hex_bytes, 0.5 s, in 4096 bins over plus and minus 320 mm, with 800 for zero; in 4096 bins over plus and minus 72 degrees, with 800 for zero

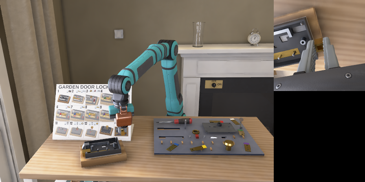R -84 564 1067, 1 100 0, 98 -1 20, 15. Camera 681, -1 33 94, 100 3 0

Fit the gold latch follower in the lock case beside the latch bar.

8186408A48027FE7E0FED
